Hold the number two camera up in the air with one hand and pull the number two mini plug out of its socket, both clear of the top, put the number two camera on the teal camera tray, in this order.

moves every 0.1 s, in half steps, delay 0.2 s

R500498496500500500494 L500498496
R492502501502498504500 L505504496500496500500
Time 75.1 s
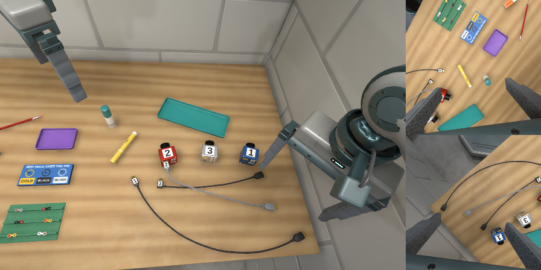C558 R556600285500600500428500570128e579545204 L438588336500600500428500570128e357522311

R478506510505494511490 L515512495498492501493
R457514521511488519500 L530530493496482502500
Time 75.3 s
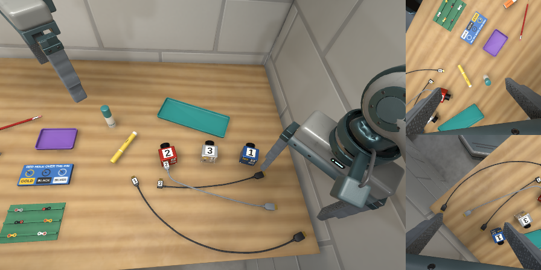C558 R556600285500600500428500570122e579545204 L438589336500600500428500570128e357522311

R439522531515482528489 L549548492492470501495
R427526537517478534500 L564562491490462502500
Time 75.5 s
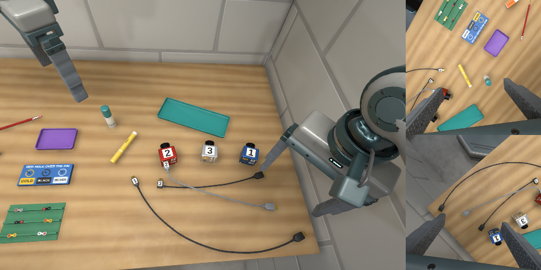C558 R553601287495600502427495568112e579547204 L440590336499600499426500567121e359521312

R419528540519476538489 L570570491490458502495
R418528543519476538500 L574574489490456502500
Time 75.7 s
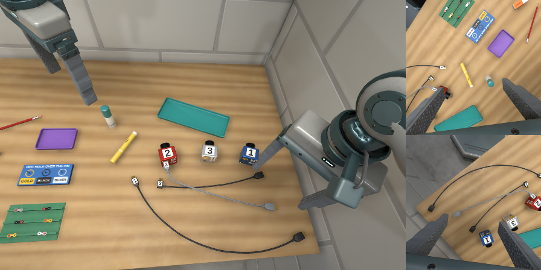C558 R548603290487599506424486563101e580551205 L445595335499600496419501559116e364519313

R416526542520478539490 L574574489489456500495
R416526542520478539500 L574574489489454500500
